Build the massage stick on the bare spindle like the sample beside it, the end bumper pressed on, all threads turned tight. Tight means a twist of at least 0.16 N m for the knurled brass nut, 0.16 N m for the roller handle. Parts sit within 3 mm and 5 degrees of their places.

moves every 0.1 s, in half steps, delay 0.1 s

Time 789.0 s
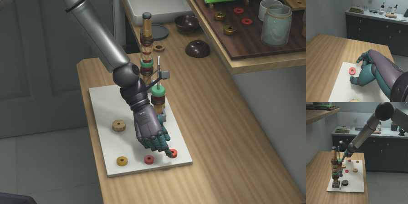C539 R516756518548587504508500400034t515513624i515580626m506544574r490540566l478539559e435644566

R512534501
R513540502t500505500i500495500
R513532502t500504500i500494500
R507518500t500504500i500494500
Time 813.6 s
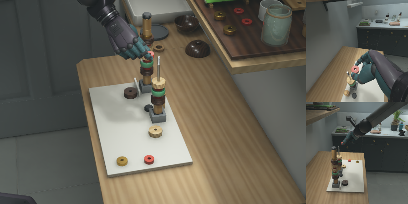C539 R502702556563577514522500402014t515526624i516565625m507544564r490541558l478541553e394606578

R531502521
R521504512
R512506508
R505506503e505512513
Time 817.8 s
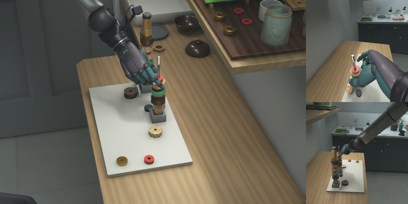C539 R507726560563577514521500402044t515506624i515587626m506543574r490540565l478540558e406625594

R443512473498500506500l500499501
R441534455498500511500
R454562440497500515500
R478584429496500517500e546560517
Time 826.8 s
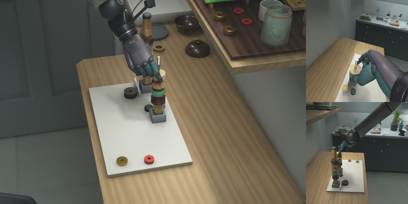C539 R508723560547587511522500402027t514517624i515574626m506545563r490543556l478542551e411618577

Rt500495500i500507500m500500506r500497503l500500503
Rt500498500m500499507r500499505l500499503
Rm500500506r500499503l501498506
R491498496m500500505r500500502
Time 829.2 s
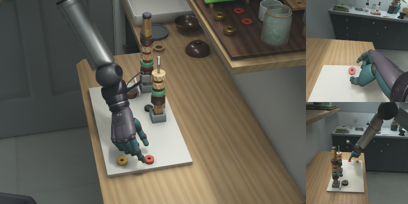C539 R499756512548588495490500401034t514513624i515581626m506544574r490540566l479539559e431642574

hold
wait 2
R504514498t500505500i500495500
R512530496
R515536496i500495500
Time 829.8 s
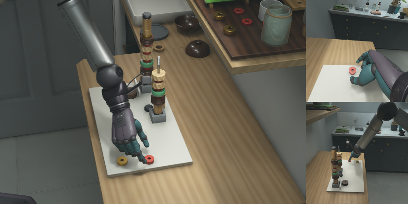C539 R499758512548588495490500401031t514515624i515578626m506544574r490540566l479539559e432643574

R512532496t500504500i500494500
Rt500504500i500494500
R501508498t500504500i500494500
Rt500504500i500494500
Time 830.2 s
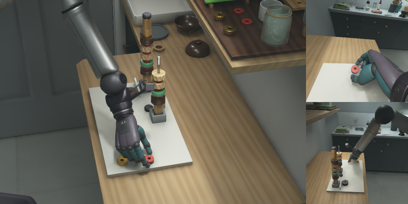C539 R501763512548588495490500401022t515520624i515571626m506544574r490540566l479539559e435648573

Rt500504500i500494500
Rt500505500i500493500
Rt500505500i500493500
Rt500505500i501493500
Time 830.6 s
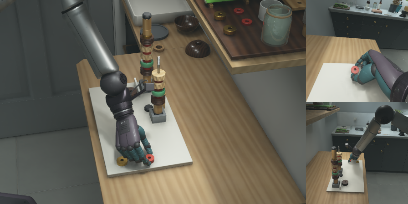C539 R501763512548588495490500401016t515523625i515565626m506544574r490540566l479539559e435648573

R497500501t500506499i501493498
R497490501t501512497i502488496m500500497r500500497l500500498
R498478503t501517495i502483493
R495454507500498500500t501515496i502486495m500500497r500500497l501500497
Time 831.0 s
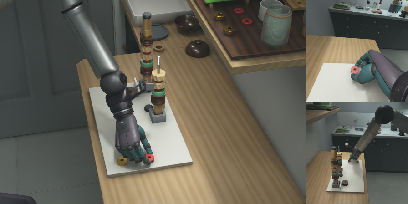C539 R501762512548588495490500401014t515524625i515562626m506544573r490540564l479539558e435648573

R493434514500496500500t500510498i501492498m500500497r500500497e472444502
R489414531500490500500t500508498i501494498m500500497r500500497l501501498
R485398548500486500500m500500497r500500497l500500498
R480388561500484500500m500500497l500500498
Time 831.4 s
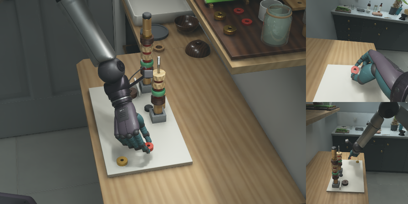C539 R500749517548588497494500400015t515524624i515563625m506544569r490540560l479540555e428636574

R476386571500482500500m500500497r500501498l500500498
R474388577500480500500i501492498m500500497l500501498
R475392582500478500500t500510498i501490497m500500497r500501498e412412498
R479398580500480500500t501512498i502489497m500501498l500501499
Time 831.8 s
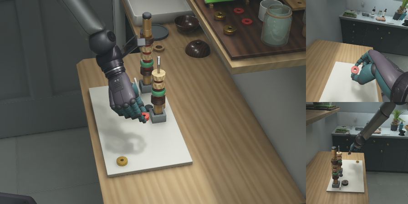C539 R497733527548588501503500400015t515524624i515563625m506544565r490541558l479540553e418623574

R481404577500482500500t501513497i502487496m500501498r499501498l500501499
R485412572501484498500t501514497i502486496l500501499
R488420567501484498500t500509498i501490497r500501499l500501499
R494428562500486500500t500507499i501493498r500502499
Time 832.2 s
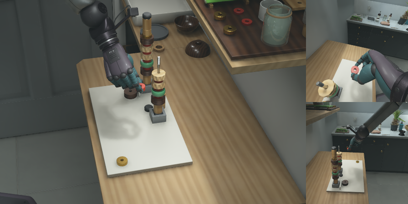C539 R494717540548587506514500401015t515524624i515563625m507545563r490542556l478542551e404611572

R499436555500488500500m500500501r500501500
R506444548500492500500l501499501
R511452541500494500500r500500501
R515462532502496501500
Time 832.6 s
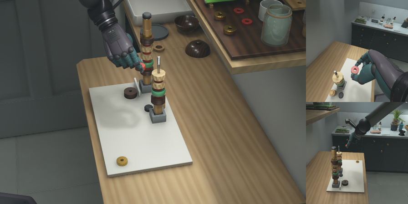C539 R495707550548587509520500402015t515524624i515563625m507545563r490543556l478541552e397605569

R519470522
R517480514
R514488507501498498500
R508494503
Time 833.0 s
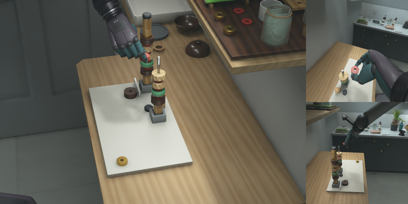C539 R498702554547588511521500402015t515524624i515563625m507545564r490543557l479541552e396604567

R503496499
hold
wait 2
R514498507
R529498515e523516516
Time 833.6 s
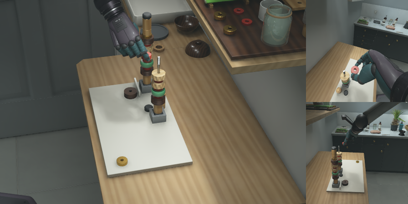C539 R499702554548587511522500402015t515524624i515563625m507545564r490543557l479541552e396604567

R540500523
R540500523
R532502517
R522504510
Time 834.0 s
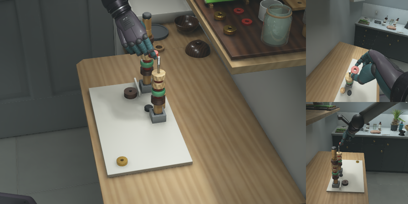C539 R505702558547587511522500402015t515524624i515563625m507545564r490543557l479541552e401608570

R513504506
R506506502
R500508500
R498508499
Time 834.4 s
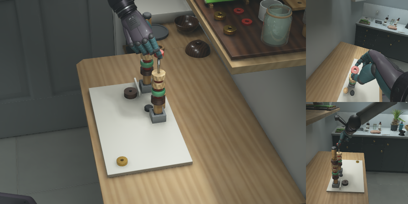C539 R508703559547587511522500402015t515524624i515563625m507545564r490543557l479541552e403609570

R497508498
R497508498
R497508498
R498508499
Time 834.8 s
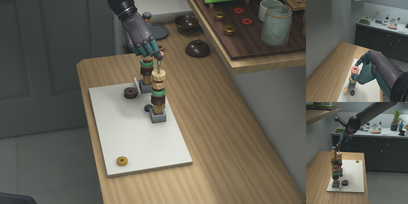C539 R508705559548587511522500402015t515524624i515563625m507545564r490543557l479541552e404609571

hold
hold
R497500498
hold
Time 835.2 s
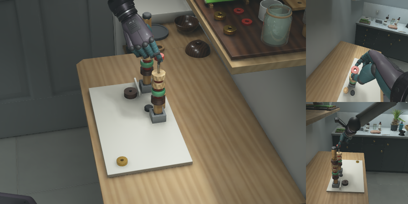C539 R508706559548587511522500402015t515524624i515563625m507545564r490543557l479541552e404610571

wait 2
R498508499
R498522499
R498538499
R497548498
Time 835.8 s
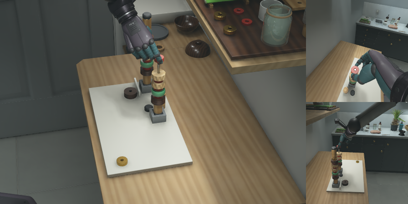C539 R508709559548587511522500402015t515524624i515563625m507545564r490543557l479541552e406611572

R497548498
R497542498
R497532498
R497522498
